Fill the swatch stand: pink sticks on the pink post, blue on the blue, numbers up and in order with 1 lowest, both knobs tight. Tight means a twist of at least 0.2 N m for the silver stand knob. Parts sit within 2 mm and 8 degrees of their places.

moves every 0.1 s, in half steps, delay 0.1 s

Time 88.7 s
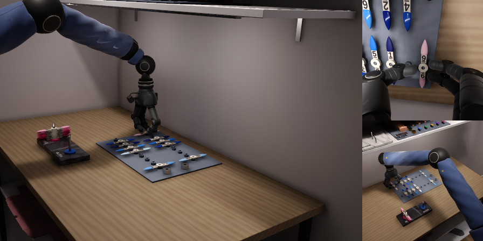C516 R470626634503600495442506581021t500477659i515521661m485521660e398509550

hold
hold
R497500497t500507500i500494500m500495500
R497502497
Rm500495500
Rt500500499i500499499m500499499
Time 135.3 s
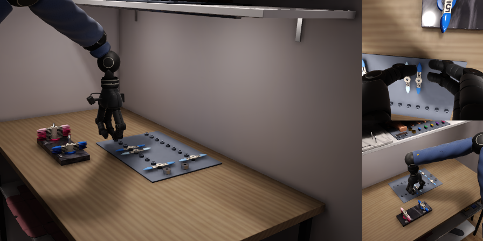C516 R448618586504600491443509582021t500477658i515521660m485521660e404491499

R556530521
R536524514
R516518507
R504514500
hold
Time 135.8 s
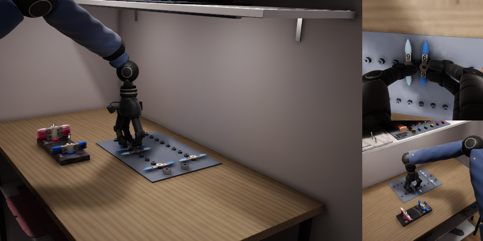C516 R459626591505600492443509581021t500477658i515521660m485521660e407496505

R497500499
R497496499499500498500
hold
R497498499t500505500i500496500m500496500
R497500499i500495500m500495500
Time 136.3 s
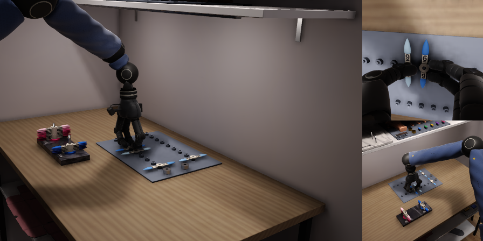C516 R459626591505600492443510581021t500477658i515521660m485521660e407496506

R496502500t500505500i500495500m500495500
Rt500503500i500496500m500496500
R497498499t500500499i500499499m500499499
Rt500501499i500498499m500498499
hold
